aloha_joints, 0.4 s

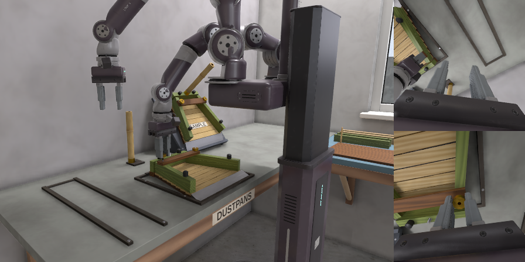R joints -64 69 10 63 0 37 64, 280 267 102, 0 0 -100, -1 100 0, 24. L joints 42 1 55 81 1 43 -88, 333 435 289, 1 -1 -100, 71 70 0, 43. Torso joints 827. Base. Camera -456 922 388, 64 -74 -20, -75 -66 0
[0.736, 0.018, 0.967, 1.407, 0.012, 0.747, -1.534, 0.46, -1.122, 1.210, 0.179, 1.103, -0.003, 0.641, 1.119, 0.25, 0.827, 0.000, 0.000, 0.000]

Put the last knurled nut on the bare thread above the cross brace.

[0.737, 0.018, 0.967, 1.406, 0.012, 0.747, -1.535, 0.46, -1.122, 1.221, 0.178, 1.095, -0.003, 0.638, 1.119, 0.00, 0.827, 0.000, 0.000, 0.000]
